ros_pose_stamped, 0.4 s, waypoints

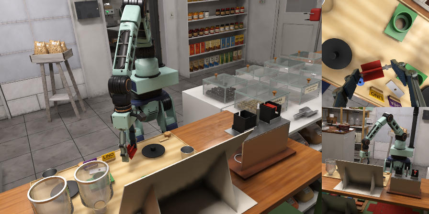R 446 -326 88, 1 -1 -100, 71 -71 1, 85. Base. Camera 1256 -618 647, -80 45 -41, 52 85 -8
pose: {position: {x: 0.4464, y: -0.3260, z: 0.0881}, orientation: {x: 0.923, y: 0.384, z: 0.002, w: 0.006}}
gripper: {position: 0.0852}
base: {forward: 0.0000, left: 0.0000, turn_left: 0.000}

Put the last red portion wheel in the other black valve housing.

pose: {position: {x: 0.4862, y: -0.2605, z: 0.1453}, orientation: {x: 0.981, y: 0.193, z: 0.001, w: 0.004}}
gripper: {position: 0.0756}
base: {forward: 0.0000, left: 0.0001, turn_left: 0.000}
